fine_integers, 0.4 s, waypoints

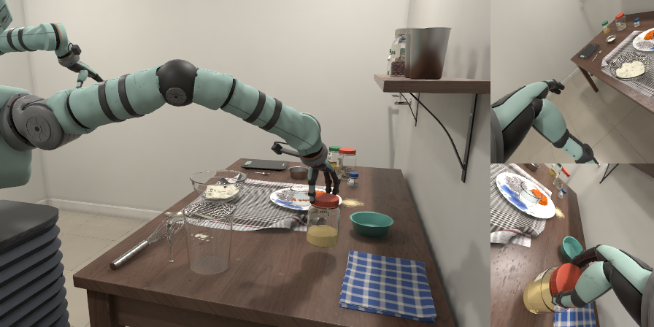R 327 -799 160, 0 0 -100, 85 -52 0, 56, tips 14 8 105, 18 74 106, 3 79 105. L 453 -46 387, -6 -17 -98, -100 8 4, 81, tips 13 31 89, 17 -110 90, 3 -111 91. Camera -612 -887 468, 93 28 -24, 29 -96 0
32692,-79928,16013,-27385,-15313,32,5626,1358,765,10471,1821,7442,10576,332,7862,10535,45334,-4586,38666,20205,-21878,1363,8060,1287,3077,8902,1747,-11014,9001,325,-11102,9101

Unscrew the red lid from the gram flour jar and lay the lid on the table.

36252,-75269,20219,-26512,-16826,-72,4144,1628,4924,9166,1687,4417,10064,410,6007,10309,47695,-4617,33143,17265,-20990,3111,8060,1256,3098,8874,1747,-11017,8996,330,-11076,9025
